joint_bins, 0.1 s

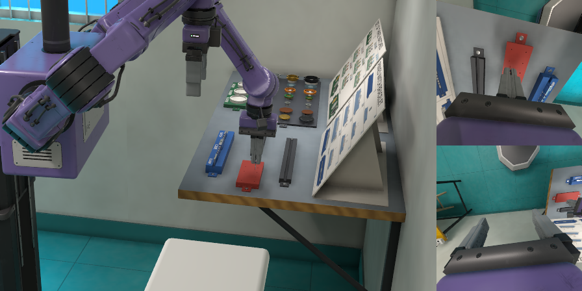R joints 138 46 83 103 76 140 -172, 387 -173 391, 0 0 -100, 0 100 0, 94. L joints 139 1 9 100 1 -46 112, 514 191 64, 0 0 -100, -100 8 0, 2. Torso joints 715. Base. Camera 530 -1562 868, -6 91 -40, 100 8 3

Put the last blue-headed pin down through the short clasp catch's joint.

128 128 128 128 128 128 128 255 134 135 122 136 125 131 121 0 128 128 128 128
